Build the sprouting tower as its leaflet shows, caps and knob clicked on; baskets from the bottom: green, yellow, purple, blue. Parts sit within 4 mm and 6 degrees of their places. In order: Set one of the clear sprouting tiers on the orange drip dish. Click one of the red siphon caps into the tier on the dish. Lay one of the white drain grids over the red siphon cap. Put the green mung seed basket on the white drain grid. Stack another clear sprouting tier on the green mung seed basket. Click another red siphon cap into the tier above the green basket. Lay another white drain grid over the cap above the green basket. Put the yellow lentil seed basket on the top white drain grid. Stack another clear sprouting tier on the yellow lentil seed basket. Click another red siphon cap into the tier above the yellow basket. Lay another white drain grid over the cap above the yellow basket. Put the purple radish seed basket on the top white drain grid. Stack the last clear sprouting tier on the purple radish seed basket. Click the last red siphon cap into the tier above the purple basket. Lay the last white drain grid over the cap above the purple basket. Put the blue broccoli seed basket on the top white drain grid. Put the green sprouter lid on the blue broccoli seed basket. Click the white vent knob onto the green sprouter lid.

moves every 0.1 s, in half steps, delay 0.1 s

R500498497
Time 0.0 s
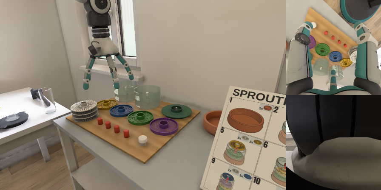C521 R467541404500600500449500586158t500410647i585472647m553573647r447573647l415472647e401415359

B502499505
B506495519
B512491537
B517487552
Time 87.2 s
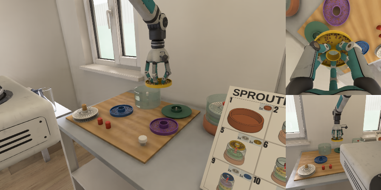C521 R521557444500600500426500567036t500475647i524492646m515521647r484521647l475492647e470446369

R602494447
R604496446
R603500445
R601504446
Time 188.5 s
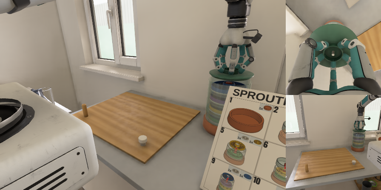C521 R586540412500600500426500567052t500466646i531490646m520527646r480527646l467489646e510462345

R496506498
R496514498
R496520498
R498522497
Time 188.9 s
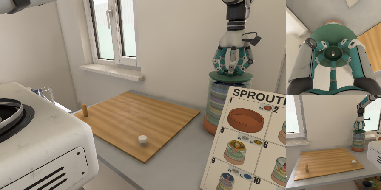C521 R585543412500600500426500567052t500466646i531490646m520527647r479528646l467489646e510462345

R499518498
R499514498
hold
hold
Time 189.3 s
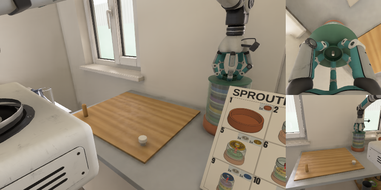C521 R585547413500600500426500567052t500466646i531490646m520527647r479528646l467489646e511463345

R499502496t500508497i489503496m492491496r508491496l512503496
R499504496t500503499i496501499m497497499r503497499l504501499
Rt500499500i501500500m501500500r500501500l499500500
R498502497m500501500
Rt500499500i501500500m501501500r500501500
R498500497t500499500l499500500
R499496496t500497500i503499500m502503500r498502500l498499500
R499492496t500493500i508497500m505507500r496506500l493497500
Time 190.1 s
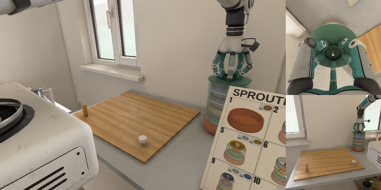C521 R585547412500600500426500567056t500464646i533490646m521529646r478529647l465489646e511463345

R499480496t500490500i511496500m507510500r493510500l490496500
R495466496t500490500i511496500m507509500l490497500
R484448494t500494500m504505500l494498500
R469438490t500503500i497501500m498497500r502498500l503501500
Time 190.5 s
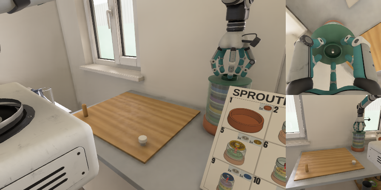C521 R584542412500600500426500567078t500453646i544486646m528538647r472538647l455485647e510462345

R443452481t500508500i492503500m495493500r505493500l508503500
R419476473t500511500i489504500m493491500r507491500l511504500
R405498470t500501500i498501500m499498500r501498500l502501500
R401512468t500505499i493502498m496494498r505494498l507502498
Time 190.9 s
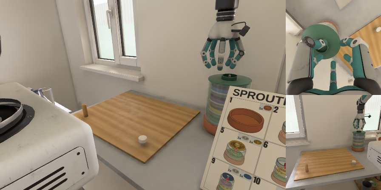C521 R571534408501600500426500567063t500461647i537488647m523532647r476532647l463488647e502445340

R400524467t500502500i498500500m499498500r501498500l502500500
R400530467t500504500i496501500m497497500r503496500l504501500
R401534468t500501500i500500501m499500500r501500500l501500500
R405540470t500505499i493503498m495494498r505494498l507503498
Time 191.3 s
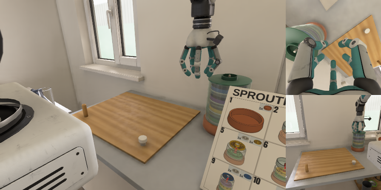C521 R549540402501600500426500567056t500464646i534489646m521529646r479529646l466489646e490431334

R407544469t500502500i499500500m500499500r501499500l501501500
R407548469t500503499i496501499m498497499r502497499l503501499
R409550470t500499501i503499501m502502501r498502501l498499501
R412554470r499501501
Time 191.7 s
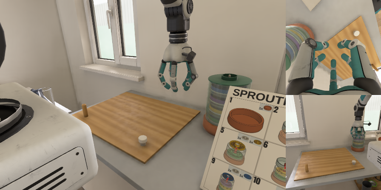C521 R529550396501600500426500567050t500467646i530490646m519526645r481527645l469490645e481425332

R416558473
R417562474i501500501
R422568474
R426574473
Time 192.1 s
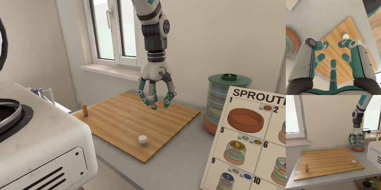C521 R511563391501600500426500567053t500465647i533489647m520528646r480528647l467489646e476423333

R437578478
R450580483
R470566489
R487544492
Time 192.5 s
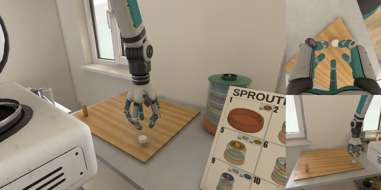C521 R498581387500600500426501567053t500465647i533489647m520528646r480528647l467489646e475428341

R495522496
hold
hold
hold
R501508497t500501500i498501500r500499500
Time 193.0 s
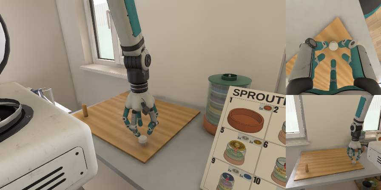C521 R497585387500600500426500567053t500465647i533489647m520528646r480528647l467489646e476432344

R501522497t500504500i496501500m498497501r502497500l503501501
R501538497
R499546498t500505500i496501500m497496500r503496500l505502500
R499538498t500506500i494502500m496494500r504495500l507502500
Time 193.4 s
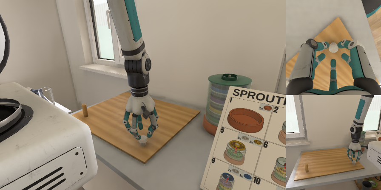C521 R497590387500600500426500567048t500468647i530490647m519527647r481526647l469490647e478435347

R501524497t500509500i491503500m494492500r506493500l509503500
R499510496t500510500i489503500m493491500r507491500l511503500
Rt500510500m493491500r507491500l511504500
Rt500503498i495502497m497496497r502496497l505502497
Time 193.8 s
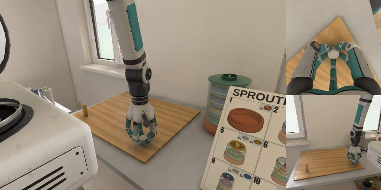C521 R497596387500600500426500567031t500477647i522493647m514519647r486520647l477493647e480439351

Rt500506496i491503494m495492494r505493494l508503494
R501498497t500508494i488504492m492489492r507490492l512504492
R502484499m493490493l511504493
R504466499i489504494m493491494l511503494
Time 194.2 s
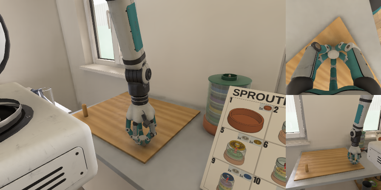C521 R497596387500600500426500567029t500478646i521493646m513518647r487518646l479493646e480439351

R513438501
R525418505r506491495
R544408511
R559410516
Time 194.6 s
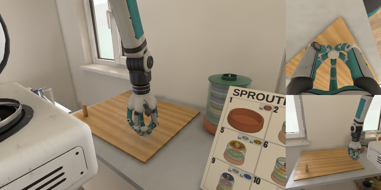C521 R500584387500600500426500567028t500478646i521493646m513518646r487518646l479493646e477432344

R567414517
R571420519
R577424520
R581428523
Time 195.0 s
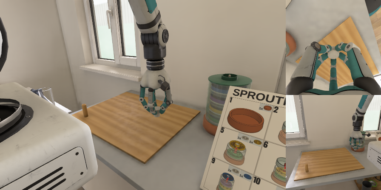C521 R514566391500600500426500567028t500478646i521493646m513518646r487518646l479493646e478426335

R583432523
R586436524
R588438522
R589440524
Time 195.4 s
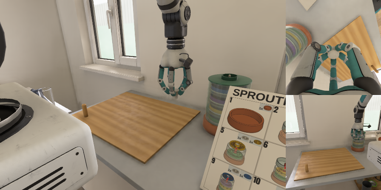C521 R531551397500600500426500567028t500478646i521493646m513518646r487518646l479493646e482426333

R591444523
R593448524
R595452525
R596456527
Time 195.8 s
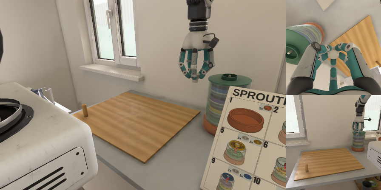C521 R551539402500600500426500567028t500478646i521493646m513518646r487518646l479493646e490431335

R598462527
R598470527
R591486523
R580500521
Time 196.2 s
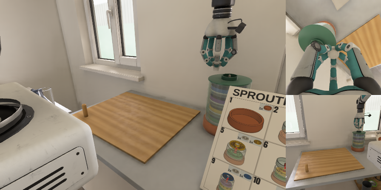C521 R572531409500600500426500567028t500478646i521493646m513518646r487518646l479493646e501444340

R556512515
R532522507
R511518502
hold
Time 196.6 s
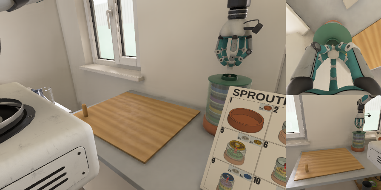C521 R585534412500600500426500567028t500478646i521493646m513518646r487518646l479493646e510460344

hold
hold
hold
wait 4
R497510499t500510495i486506493m491488493r508488493l514504494
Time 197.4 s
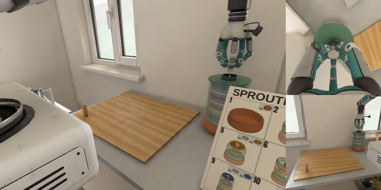C521 R585535412500600500426500567028t500478646i521493646m513518646r487518646l479493646e510461344

R497520499t500518490i476509485m485480485r514479485l524507486
R498526497t500523486i469511478m480474478r519473478l531509479
R498526497t500523485r519473477l531509478
R498526497m481474478
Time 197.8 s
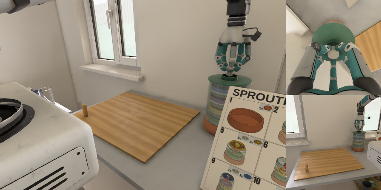C521 R585540413500600500426500567027t500479646i520494646m513518646r487518646l480493646e510461345

R499526498
R501524497
R501528497
R501530497
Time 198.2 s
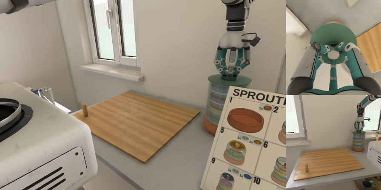C521 R585543413501600500426500567026t500480645i520494646m513517645r487518645l480493646e510463345

R499526498t500522487i469510478m481473478r519474479l531510478
R499518498
R499508498
R499498498
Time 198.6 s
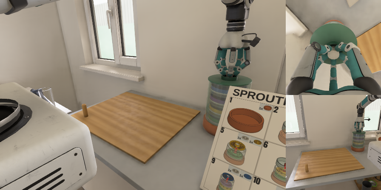C521 R585543413501600500426500568026t500480645i520494646m513517645r488518645l480494645e511463345

R498492497
R498490497
hold
hold
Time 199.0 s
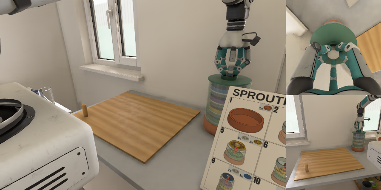C521 R585542413500600500426500567027t500479645i520493646m513517646r488518645l480494646e510463345

hold
R501496497
hold
R499500496
R499504496
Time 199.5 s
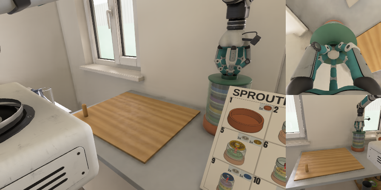C521 R585542413500600500426500567027t500479645i520493646m513517646r488518645l480494646e510462345

R499504496t500512494i483506491m489486491r510486491l517505491
R501502497t500501500i499500500m500499500r500499500l501500500
Rt500499500i501500500m500501500r500501500l499500500
hold
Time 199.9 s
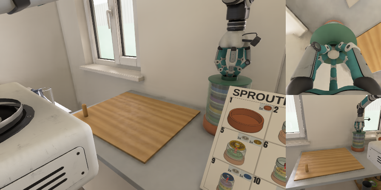C521 R585542412500600500426500567029t500478646i521493647m514518646r487519646l479493646e510462345

R498500497t500499499i500500499m500500499r500500499l500500499
R498498497i500500499m500500499l500500499
R499496498t500495500i504498500m503503500r497503500l496498500
R499492498t500490500i510497500m506508500r494508500l490496500
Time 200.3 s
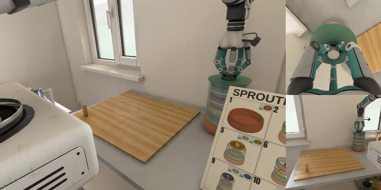C521 R585543412500600500426500567032t500477645i522493646m514520646r486520646l477493646e510462345

R499486498t500488500i513496500m507510500r492510500l487496500
R498476497t500491501i510497501r494507501l491497501
R494462492i505498501m503504501
R484444484
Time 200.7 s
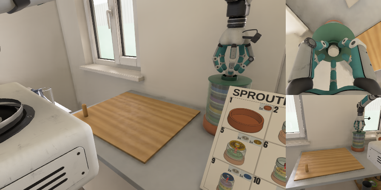C521 R585539412500600500426500567055t500464646i534489646m521529646r479529646l466489646e510462345

R467438469
R447442451
R436452442
R435464440
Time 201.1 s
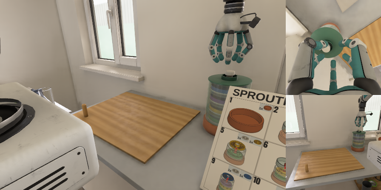C521 R577527405501600500426500567057t500464647i535488647m522529647r478529647l465489647e504446339

R446480449
R464494464
R482502481
R493502493
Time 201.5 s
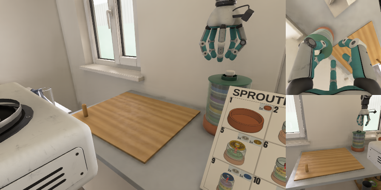C521 R567524396501600500426500567057t500464647i535488647m522529647r478529647l465489647e494432331

R498498497
hold
hold
hold
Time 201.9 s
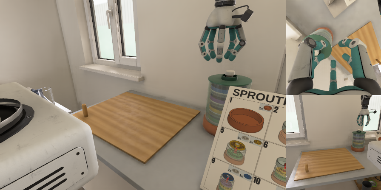C521 R566524396500600500426500567057t500464647i535488647m522529647r478529647l465489647e494431330

hold
hold
hold
hold
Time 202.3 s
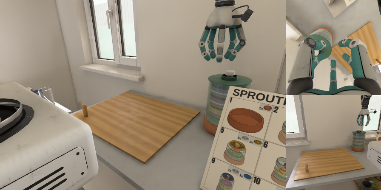C521 R566524396500600500426500567057t500464647i535488647m522529647r478529647l465489647e494431330

hold
hold
hold
hold
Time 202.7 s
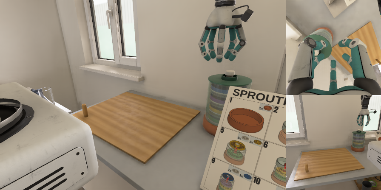C521 R566524396500600500426500567057t500464647i535488647m522529647r478529647l465489647e494431330

done
